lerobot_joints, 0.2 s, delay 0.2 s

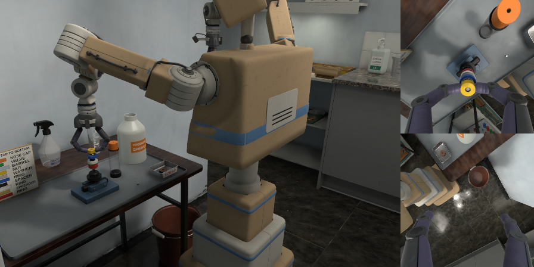R joints 160 22 -136 104 -64 55 -163, 355 -255 401, 0 0 -100, 79 -61 0, 126, tips 0 -74 146, 0 74 147. L joints 117 32 -131 93 -61 19 -159, 436 310 164, 0 0 -100, -61 -79 0, 20, tips 0 20 130, 0 -17 130. Torso joints 455. Base. Camera -536 884 645, 60 -72 -35, -76 -64 2
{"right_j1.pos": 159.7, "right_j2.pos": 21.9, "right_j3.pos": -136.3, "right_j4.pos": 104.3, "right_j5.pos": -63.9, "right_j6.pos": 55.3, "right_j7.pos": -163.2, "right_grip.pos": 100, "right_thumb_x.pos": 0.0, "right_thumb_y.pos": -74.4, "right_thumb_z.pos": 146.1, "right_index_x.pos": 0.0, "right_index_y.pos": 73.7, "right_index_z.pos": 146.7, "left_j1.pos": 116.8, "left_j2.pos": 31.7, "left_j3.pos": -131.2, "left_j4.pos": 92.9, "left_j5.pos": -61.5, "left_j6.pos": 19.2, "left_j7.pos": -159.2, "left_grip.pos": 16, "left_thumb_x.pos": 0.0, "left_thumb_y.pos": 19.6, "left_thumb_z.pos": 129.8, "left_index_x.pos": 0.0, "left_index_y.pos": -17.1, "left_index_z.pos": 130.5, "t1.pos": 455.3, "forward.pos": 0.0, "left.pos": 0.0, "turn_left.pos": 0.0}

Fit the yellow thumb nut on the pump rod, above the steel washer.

{"right_j1.pos": 159.7, "right_j2.pos": 21.9, "right_j3.pos": -136.3, "right_j4.pos": 104.4, "right_j5.pos": -63.9, "right_j6.pos": 55.3, "right_j7.pos": -163.2, "right_grip.pos": 100, "right_thumb_x.pos": 0.0, "right_thumb_y.pos": -74.4, "right_thumb_z.pos": 146.1, "right_index_x.pos": 0.0, "right_index_y.pos": 73.6, "right_index_z.pos": 146.8, "left_j1.pos": 115.3, "left_j2.pos": 32.8, "left_j3.pos": -128.0, "left_j4.pos": 92.7, "left_j5.pos": -64.3, "left_j6.pos": 18.0, "left_j7.pos": -141.8, "left_grip.pos": 27, "left_thumb_x.pos": 0.0, "left_thumb_y.pos": 26.2, "left_thumb_z.pos": 130.0, "left_index_x.pos": 0.0, "left_index_y.pos": -24.4, "left_index_z.pos": 129.9, "t1.pos": 455.3, "forward.pos": 0.1, "left.pos": 0.0, "turn_left.pos": 0.0}
